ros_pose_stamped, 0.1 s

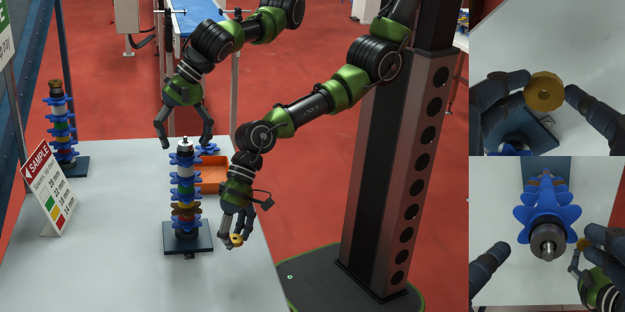R 670 96 274, 4 14 -99, -97 26 0, 69, tips 0 -44 146, 12 43 146, -12 43 146. L 625 264 95, 0 0 -100, 87 50 0, 30, tips 0 24 144, 12 -23 146, -12 -25 146. Base. Camera 1108 1103 809, -44 -77 -46, -88 48 3
right_pose: {position: {x: 0.6702, y: 0.0958, z: 0.2741}, orientation: {x: -0.608, y: 0.791, z: 0.044, w: 0.056}}
right_gripper: {position: 0.0694}
right_thumb: {thumb_x: 0.0000, thumb_y: -0.0437, thumb_z: 0.1455}
right_index: {index_x: 0.0115, index_y: 0.0427, index_z: 0.1465}
right_middle: {middle_x: -0.0115, middle_y: 0.0427, middle_z: 0.1465}
left_pose: {position: {x: 0.6248, y: 0.2641, z: 0.0953}, orientation: {x: -0.501, y: -0.865, z: 0.000, w: 0.000}}
left_gripper: {position: 0.0304}
left_thumb: {thumb_x: 0.0000, thumb_y: 0.0236, thumb_z: 0.1442}
left_index: {index_x: 0.0115, index_y: -0.0231, index_z: 0.1456}
left_middle: {middle_x: -0.0115, middle_y: -0.0247, middle_z: 0.1459}
base: {forward: 0.0000, left: 0.0000, turn_left: 0.000}

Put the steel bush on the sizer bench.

right_pose: {position: {x: 0.6690, y: 0.0939, z: 0.2730}, orientation: {x: -0.608, y: 0.791, z: 0.040, w: 0.055}}
right_gripper: {position: 0.0698}
right_thumb: {thumb_x: 0.0000, thumb_y: -0.0437, thumb_z: 0.1457}
right_index: {index_x: 0.0115, index_y: 0.0435, index_z: 0.1465}
right_middle: {middle_x: -0.0115, middle_y: 0.0435, middle_z: 0.1465}
left_pose: {position: {x: 0.6247, y: 0.2641, z: 0.0956}, orientation: {x: -0.501, y: -0.865, z: 0.000, w: 0.000}}
left_gripper: {position: 0.0159}
left_thumb: {thumb_x: 0.0000, thumb_y: 0.0088, thumb_z: 0.1395}
left_index: {index_x: 0.0115, index_y: -0.0129, index_z: 0.1426}
left_middle: {middle_x: -0.0115, middle_y: -0.0134, middle_z: 0.1428}
base: {forward: 0.0002, left: -0.0002, turn_left: 0.000}
